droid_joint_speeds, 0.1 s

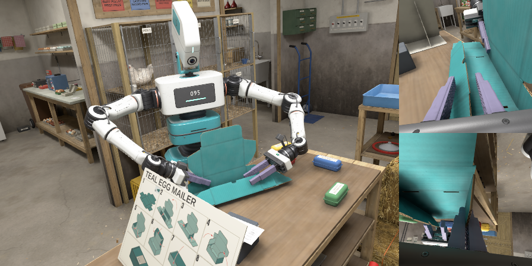R joints 95 46 -129 97 -9 36 75, 434 -64 56, -5 84 -54, -100 -5 2, 3. L joints 65 49 -89 76 -22 53 -102, 513 98 70, 5 -94 -35, -100 -5 -1, 41. Torso joints 398. Base. Camera 1477 -338 671, -91 23 -34, 28 95 -10

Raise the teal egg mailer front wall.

[-0.01, 0.00, 0.00, -0.01, 0.00, 0.01, -0.01, 1.00, -0.18, 0.02, 0.02, 0.05, -0.01, -0.08, -0.15, 0.69, 0.000, 0.000, 0.000, 0.00]
